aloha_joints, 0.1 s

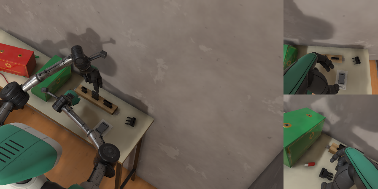R joints 83 -4 -83 74 37 -72 85, 550 206 855, 0 26 -97, 100 2 1, 39, tips 15 9 124, 15 84 125, 7 44 74, -10 40 66, -21 39 60. L joints 92 20 -51 71 69 -103 79, 604 51 1044, -31 -54 -78, -76 -35 54, 42, tips 15 -18 125, 24 -75 125, 7 -75 125, -10 -40 66, -22 -39 60. Torso joints 199. Camera -225 -524 2455, 53 23 -82, 51 -86 9
[1.608, 0.352, -0.882, 1.235, 1.209, -1.802, 1.382, 0.44, 0.015, -0.018, 0.125, 0.024, -0.075, 0.125, 0.007, -0.075, 0.125, -0.010, -0.040, 0.066, -0.022, -0.039, 0.060, 1.452, -0.064, -1.443, 1.294, 0.646, -1.252, 1.482, 0.41, 0.015, 0.009, 0.124, 0.015, 0.084, 0.125, 0.007, 0.044, 0.074, -0.010, 0.040, 0.066, -0.021, 0.039, 0.060, 0.199]

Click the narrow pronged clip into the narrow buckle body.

[1.601, 0.346, -0.875, 1.237, 1.219, -1.809, 1.418, 0.43, 0.015, -0.018, 0.125, 0.024, -0.076, 0.125, 0.007, -0.075, 0.125, -0.010, -0.040, 0.066, -0.021, -0.039, 0.060, 1.470, -0.078, -1.478, 1.271, 0.663, -1.226, 1.506, 0.41, 0.015, 0.009, 0.124, 0.015, 0.083, 0.125, 0.007, 0.044, 0.073, -0.010, 0.040, 0.066, -0.021, 0.039, 0.059, 0.198]
